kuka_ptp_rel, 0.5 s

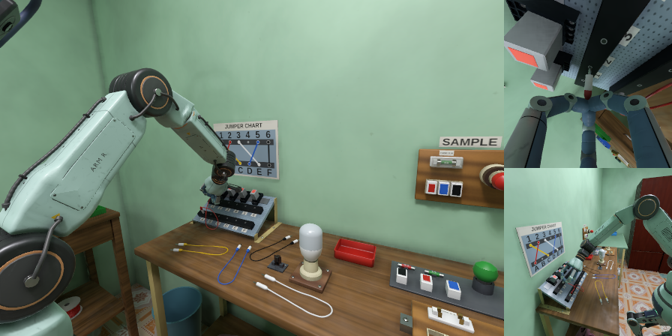R joints -2 26 96 70 43 128, 585 181 124, 36 66 -66, -92 13 -37, 0, tips 0 -6 133, 7 3 134, -4 4 133. Torso joints 172. Base. Camera -100 -491 418, 82 55 -19, 55 -84 -5

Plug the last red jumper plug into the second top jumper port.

PTP_REL {A1 0.68, A2 -0.44, A3 -1.25, A4 -3.20, A5 -0.91, A6 3.31}
GRIP(18.2)
SET_thumb({thumb_x 0.0, thumb_y 8.2, thumb_z -8.3})
SET_index({index_x -9.1, index_y -5.9, index_z -14.3})
SET_middle({middle_x 9.1, middle_y -4.9, middle_z -14.3})
